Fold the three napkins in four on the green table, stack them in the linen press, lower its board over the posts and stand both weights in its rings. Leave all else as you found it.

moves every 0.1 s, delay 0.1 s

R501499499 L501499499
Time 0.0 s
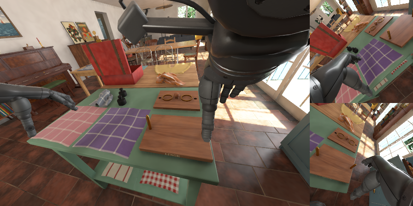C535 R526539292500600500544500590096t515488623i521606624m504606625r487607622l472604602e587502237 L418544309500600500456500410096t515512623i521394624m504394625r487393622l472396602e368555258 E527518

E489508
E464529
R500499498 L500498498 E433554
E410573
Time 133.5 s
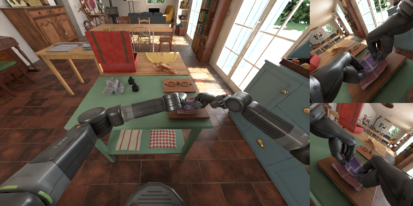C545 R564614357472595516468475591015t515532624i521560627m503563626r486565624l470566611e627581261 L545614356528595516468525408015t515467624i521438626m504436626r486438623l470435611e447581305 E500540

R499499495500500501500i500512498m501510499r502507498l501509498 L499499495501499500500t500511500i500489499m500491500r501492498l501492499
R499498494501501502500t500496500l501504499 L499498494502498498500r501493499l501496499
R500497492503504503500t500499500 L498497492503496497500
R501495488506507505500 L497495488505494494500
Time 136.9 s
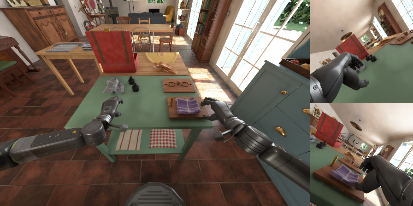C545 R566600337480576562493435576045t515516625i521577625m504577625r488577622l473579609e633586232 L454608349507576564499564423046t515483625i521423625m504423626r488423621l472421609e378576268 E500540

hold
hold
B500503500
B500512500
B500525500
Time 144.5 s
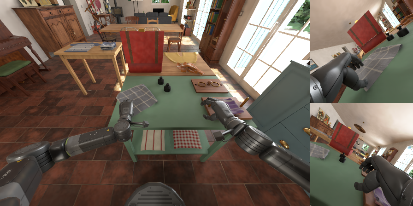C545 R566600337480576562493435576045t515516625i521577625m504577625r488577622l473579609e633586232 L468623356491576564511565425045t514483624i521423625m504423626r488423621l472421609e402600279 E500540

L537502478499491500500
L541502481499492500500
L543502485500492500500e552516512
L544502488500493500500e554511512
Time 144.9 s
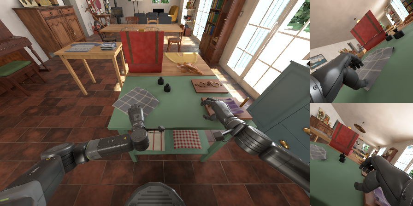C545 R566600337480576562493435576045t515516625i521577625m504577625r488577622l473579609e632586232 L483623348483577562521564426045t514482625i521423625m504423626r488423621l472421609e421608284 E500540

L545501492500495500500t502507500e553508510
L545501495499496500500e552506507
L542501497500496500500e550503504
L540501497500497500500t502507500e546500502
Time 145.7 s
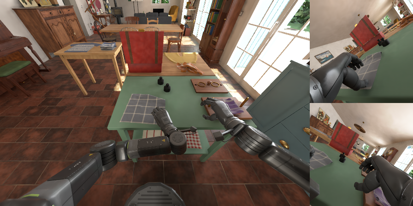C545 R566600337480576562493435576045t515516625i521577625m504577625r488577622l473579609e632586232 L511623344476576560528564429046t515483624i521423625m504423626r488423621l472421609e451611287 E500540

L499498500e502502498
L499493500e502502497
L498486500e501500500
L495481500500501500500t500501500e498501499
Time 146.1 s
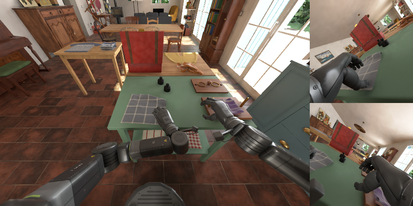C545 R566600337480576562493435576045t515516625i521577625m504577625r488577622l473579609e632586232 L512622344476577560529564429049t516487625i521423625m504423626r488423621l472421609e453612285 E500540

L483482502500504500500t499496500e484505496
R498499500 L470487503500506500500t499495500
R492501501 L456493504500508500500
R484503503500502499500 L448497505501510500500
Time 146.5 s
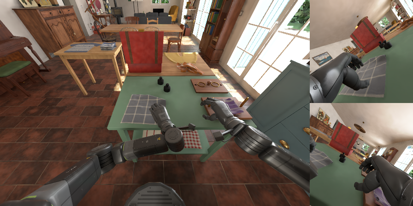C545 R566600337480575562493435576045t515516625i521577625m504577625r488577622l473579609e632587232 L506615345479577560525564427048t516486625i521423625m504423626r488423621l472421609e446613284 E500540

R473506507500503498500 L444499506501511499500e428492489
R462509509500504498500 L443500506500511500500e426485485
R456511510500504497500 L444499506500511500500e429480480
R453512511500504497500 L445500505500511500500e431475474
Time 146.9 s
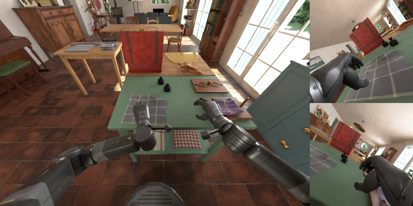C545 R554604340484576563495436576045t515516625i521577625m504577625r488577622l473579609e619605243 L482615348490577563512564424046t516484625i521423625m504423626r488423621l472421609e410608277 E500540

R453512511500504497500 L447500505500511499500e436470472
R452512511500504498500 L450499505500510499500e444467471
R452512510500504498500 L461499503500507500500
R453511510500504498500 L475499501500505500500
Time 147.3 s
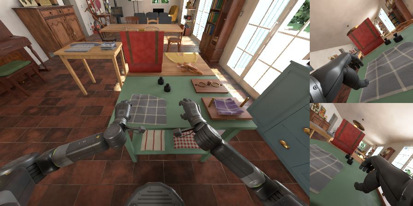C545 R537608345490577564497436577045t515516625i521577625m504577625r488577622l473579609e603617252 L463615350499577564503564423046t516484625i521423625m504423626r488423621l472421609e391599268 E500540

R456512510500505497500 L489500501
R460511510500504498500e455511515
R469508507501503498500e468506511 L501499500
R480505504
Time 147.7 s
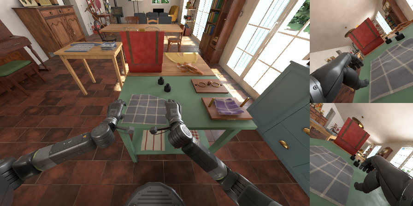C545 R519613349497577564499436577045t515516625i521577625m504577625r488577622l473579609e581625260 L457615350502577564499564423046t516484625i521423625m504423626r488423621l472421609e385594264 E500540

R491502501500501500500
hold
hold
hold
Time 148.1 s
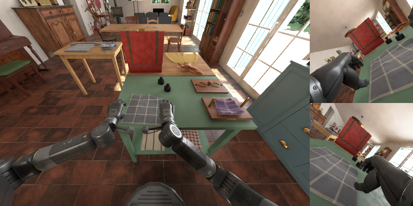C545 R513615350499577564500436577045t515516625i521577625m504577625r488577622l473579609e576626261 L457615350502577564499564423046t516484625i521423625m504423626r488423621l472421609e385594264 E500540

hold
hold
R502500499 L502499500
hold
hold
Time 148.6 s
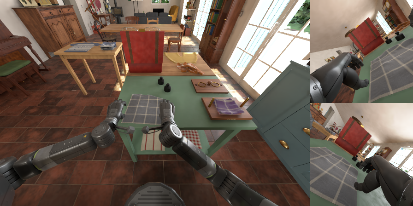C545 R513615350499577564500436577045t515516625i521577625m504577625r488577622l473579609e576626261 L457615350502577564499564423046t516484625i521423625m504423626r488423621l472421609e386594264 E500540

hold
R502504499 L502505503
R504511498 L504511506
R505517498 L505517507
R504519499 L505518506
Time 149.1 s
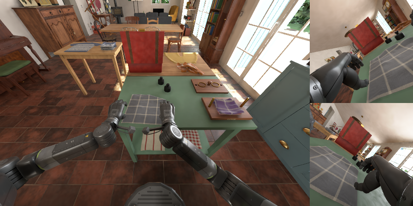C545 R514618350499576564500436577045t515516625i521577625m504577625r488577622l473579609e577627259 L458618352502577564499564423046t516484625i521423625m504423626r488423621l472421609e388596265 E500540

R502514499 L502515503
R501507499 L501508501
R500502499
L501502500t499502500
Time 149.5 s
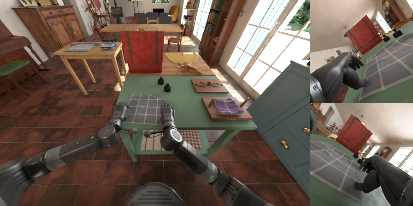C545 R515623350499576564500436576044t515518624i521577625m504577625r488577622l473579609e578627257 L459623354502577564499564423044t516482625i521423625m504423626r488423621l472421609e389598264 E500540

R501501497t500498500 L501501497
R501501493 L501501491
R502501487t500496500 L501501483t500505500e494497493
R502500482 L502500476e493497491
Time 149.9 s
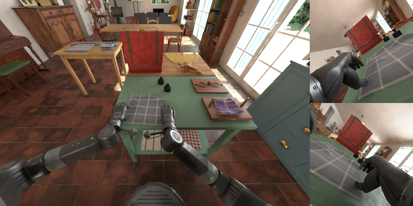C545 R515623348499577564500436577042t515520624i521577625m504577625r488577622l473579609e578628255 L459623352502577564499564423042t515480624i521423625m504423626r488423621l472421609e388599263 E500540

R503500479t500494500 L502500473t500507500
R503500479e508502489 L502500473
R503500484t500494500e507501492 L502501479t500507500
R502500490t500494501 L501501486
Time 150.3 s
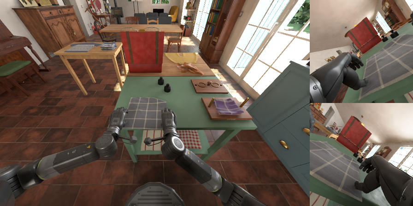C545 R516623341499576564500436576043t515519624i521577625m504577625r488577622l473579609e580629251 L459623342502576565499565424043t515481624i521423625m504423626r488423621l472421609e386598260 E500540

R501501495 L501501493
Rt500495501 L500500497t499507501
R500498499 L500497499
R500494499t500493500 L500494499t499507501
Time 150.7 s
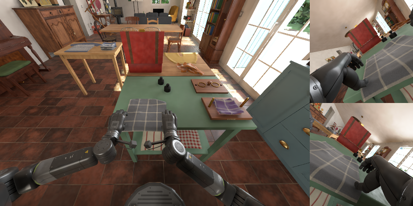C545 R516623338499576565500435576043t515518624i521577625m504577625r488577622l473579609e581629249 L460623339502576565499565424044t515482624i521423625m504423626r488423621l472421609e385599258 E500540

R501487496501499500500t500494500 L500487496501500500500
R501482491503499500500t500498500 L500483491503500500500
R501487480509500500500t500503500 L501487480509500500500t501497500
R501496469515501500500t500504500e510503469 L501496469514500500500t501495500
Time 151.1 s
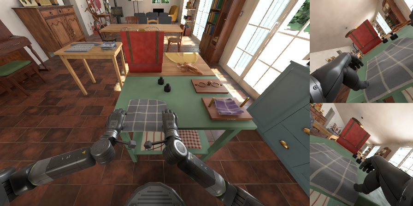C545 R516619336498575566499434575050t515512624i521577625m504577625r488577622l473579609e581629249 L460619337502575566499566425051t514488625i521423625m504423626r488423621l472421609e384597257 E500540

R501504464518501500500t500504500e515502462 L500504463518500500500
R500510465519500500500e515499464 L500509465519500500500e499509475
R500521474519500500500e513498471 L501521474520500500500
R500530484519500500500e510497484 L501530484519500500500
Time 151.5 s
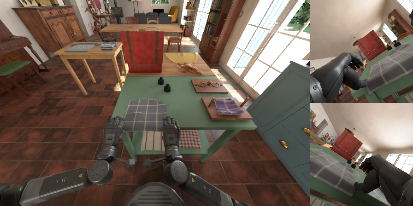C545 R516619324499558582500418558045t515516625i521577625m504577625r488577622l473579609e586629236 L459619324502558581500581442046t515484625i521423625m504423626r488423621l472421609e383601248 E500540

R500534495516499500500e504499497 L502534494516501500500
R500532504512499500500 L501531502512501500500
R501523514508500500500 L501523512508500500500
R500512519504500500500 L501513518
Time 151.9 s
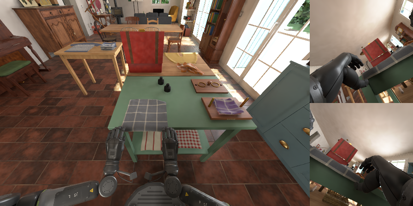C545 R516631320499538593499407538045t515517625i521577625m504577625r488577622l473579609e588629232 L459631321503537593499593463046t515484625i521423625m504423626r488423621l472421609e388608244 E500540

R501502519 L501503519501500500500
R501496514 L500496515
R501490507 L500491507
R500487501 L500487501
